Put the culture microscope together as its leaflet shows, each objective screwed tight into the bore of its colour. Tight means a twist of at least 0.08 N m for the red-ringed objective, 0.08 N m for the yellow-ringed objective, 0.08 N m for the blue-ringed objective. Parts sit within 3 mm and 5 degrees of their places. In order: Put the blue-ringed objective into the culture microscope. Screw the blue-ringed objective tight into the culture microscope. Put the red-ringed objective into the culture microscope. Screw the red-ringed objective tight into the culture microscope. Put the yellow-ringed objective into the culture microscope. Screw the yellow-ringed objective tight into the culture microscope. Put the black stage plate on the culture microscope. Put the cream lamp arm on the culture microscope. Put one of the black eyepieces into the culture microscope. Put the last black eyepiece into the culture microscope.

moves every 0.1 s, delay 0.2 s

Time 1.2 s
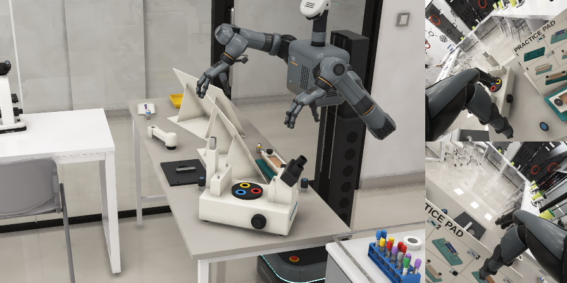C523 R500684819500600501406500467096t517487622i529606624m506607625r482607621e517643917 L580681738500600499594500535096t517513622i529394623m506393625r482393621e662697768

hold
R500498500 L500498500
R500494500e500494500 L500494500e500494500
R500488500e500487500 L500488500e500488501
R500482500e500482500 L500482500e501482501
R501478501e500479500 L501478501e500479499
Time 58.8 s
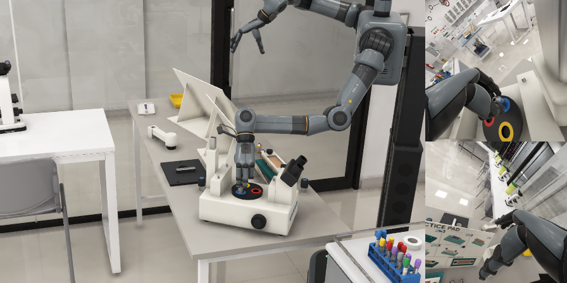C523 R533639824500600501402500520096t517487622i529606623m506607625r482607621e598597899 L523723694500600500492500600019t517471623i525437624m506435625r487459566e610679739

L502499500500540501500t501490498m500506498r500500497
L502499500500551501500t501489497m500506498r500500497
L502500499500556501500t501488496i500504498e544497466
L503500499500557501500r500500497
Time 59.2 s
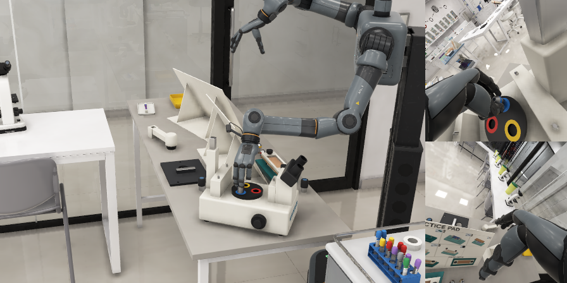C523 R533639825500600501402500520096t517487622i529606623m506607625r482607621e598597899 L523723694500600500543500590016t518470623i525438624m506436624r487459563e624681731

L503499499500557501500t500489497r500500497
L502499498500556501500
L502499498500554501500t499490497i500506499r500499497
L502500498500552501500
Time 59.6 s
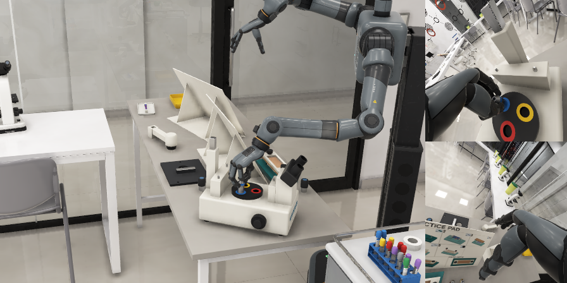C523 R533639824500600501402500520096t517487622i529606623m506607625r482607621e598597899 L524723694500600500596500528016t518469623i525438624m506436624r487459559e636674715

L501500498501551500500
L501499498501545501500t498490497m500507497r500499499
L500499498501531501500
L500499499501518501500
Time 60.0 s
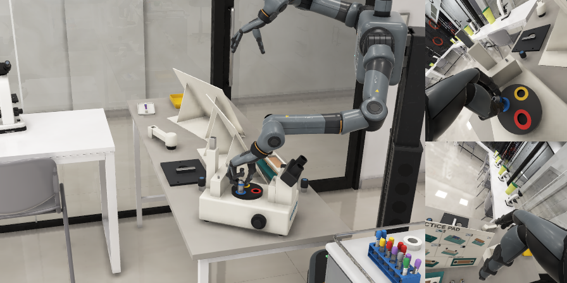C523 R533639824500600501402500520096t517487622i529606623m506607625r482607621e598597899 L524723694500600500588500452015t518469623i525438624m506436624r487458557e629661705

L500498499
L500498498500502500500
hold
L499499499
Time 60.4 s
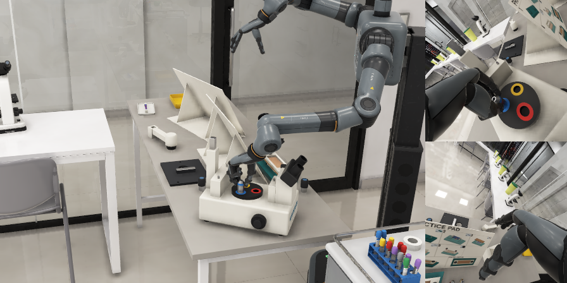C523 R533639824500600501402500520096t517487622i529606623m506607625r482607621e598597899 L524723694500600500582500443015t517469623i525438624m506436624r486458557e625660705

L499499499500501500500t500494499i500503499m500504499
L500499499500503501500t500499500i500501500m500501500
L499499498500500501500t500501500i500499500m500499500
L499499499500492500500t500501500i500498500m500498500
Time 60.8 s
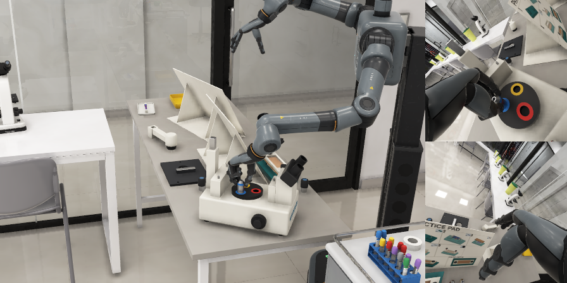C523 R533639824500600501402500520096t517487622i529606623m506607625r482607621e598597899 L524723694500600500581500442017t517470623i525438624m506435625r486458557e625660705

L500500499500480499500t499502500i500498500m500498500
L501501499500466499500t500502500i500498500m500497500e526511500
L501500500500456499500t500504500i500497500m500497500
L500499501500453500500t500503500i500497500e521524516
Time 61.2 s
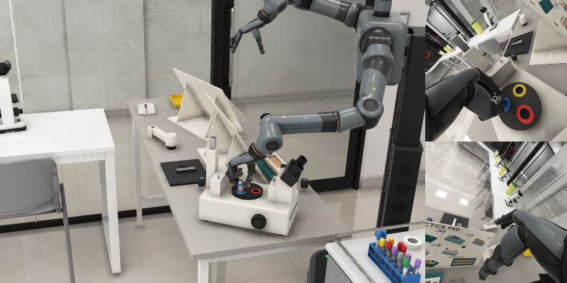C523 R533639824500600501402500520096t517487622i529606623m506607625r482607621e598597899 L524723693501600500595499468022t517472623i525434625m506433625r486458557e631662705

L499500502499451500500
L498501502499448500500r500500501
L497500501499445500500m500499500r500501503
L498500501499443499500t500501500i500499500r500502506
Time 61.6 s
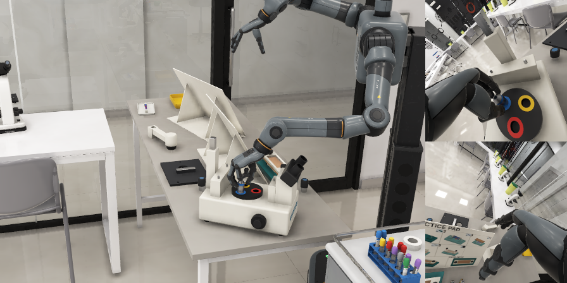C523 R533639824500600501402500520096t517487622i529606623m506607625r482607621e598597899 L524723694500600501588500548027t517475623i526431625m506431625r486458557e636673714

L499500501499444499500t500499500i500502500m500502500r500502509
L499501501499445499500t500496500i499505500m500505500
L499501501500447499500m500505500e453497529
L499500502500459499500t500501500i499506500m500505500
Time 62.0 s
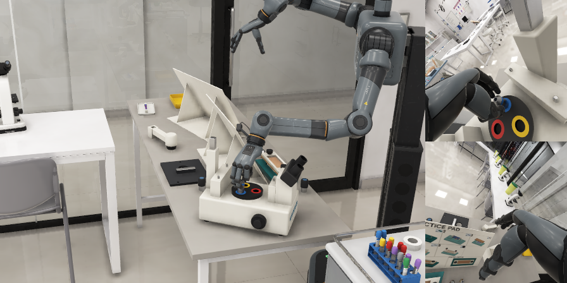C523 R533639824500600501402500520096t517487622i529606623m506607625r482607621e598597899 L523723694499600501524500597023t517473623i525434625m506433625r487460566e622680731

L499500501499473498500t500499500i500501500m500501500
L500500500499492498500t501495499i500502499m500502499r500500499
L501500500500510499500t501489497i500504498m500504497r500500497
L502500500500528500500t501489497m500505497
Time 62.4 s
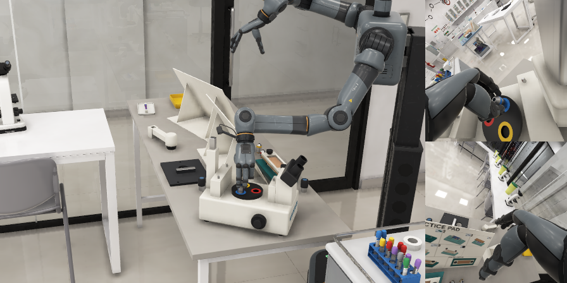C523 R533639824500600501402500520096t517487622i529606623m506607625r482607621e598597899 L523723694500600500495500600018t517471623i525437624m506436625r487460566e611678737

L502499500500543501500t500492498m500503499r500500497
L502499500500552501500t500492498m500504499r500500497e545502469
L503499499500556500500t500490498i500504499
L503499499500557500500t500489497m500505498r500500497
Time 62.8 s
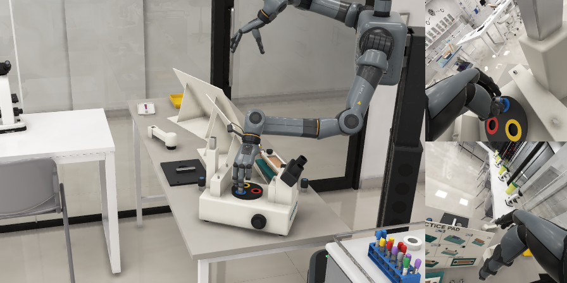C523 R533639825500600501402500520096t517487622i529606623m506607625r482607621e598598899 L523723694500600500547500588016t518470623i525438624m506436624r487460563e625680728

L502499499500557501500t499488497i500506499m500506498r500500497
L502499498501554501500m500507498
L502499498501552501500r500499498
L502500497501550501500
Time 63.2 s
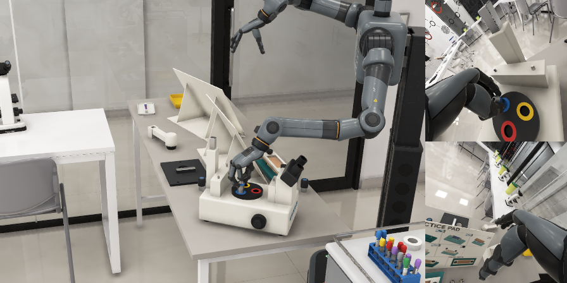C523 R533639825500600501402500520096t517487622i529606623m506607625r482607621e598598899 L524723695501600500597499525015t518469623i525438624m506436624r487460559e636672713

L502500497500548501500
L501499497500543501500t500493499i500504499m500504499
L500499498501533501500t500499500i500501500m500501500
L500499498501518501500t500501500i500499500m500499500
